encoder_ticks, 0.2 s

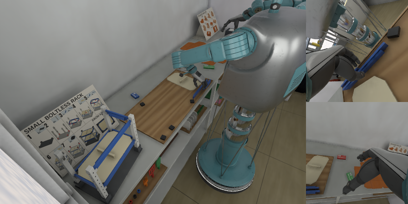R joints 57 91 -54 133 69 -50 67, 411 -301 354, 8 39 -92, 99 -15 2, 96, tips 15 -12 123, 21 106 124, 4 106 125. L joints 66 13 -104 66 115 -65 -126, 354 20 48, 7 -23 -97, 95 30 0, 29, tips 15 -25 124, 21 -69 125, 4 -68 125. Torso joints 405. Base. Camera -318 897 835, 63 -42 -65, -60 -80 -6
2696,3082,1438,3565,2832,1476,2810,96,15,-12,123,21,106,124,4,106,125,2800,2195,862,2802,3361,1312,610,29,15,-25,124,21,-69,125,4,-68,125,405,0,0,2048

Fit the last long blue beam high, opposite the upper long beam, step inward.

2696,3083,1438,3565,2832,1476,2810,96,15,-12,123,21,106,124,4,106,125,2779,2178,865,2761,3355,1313,586,29,15,-24,124,21,-69,125,4,-69,125,405,0,0,2048
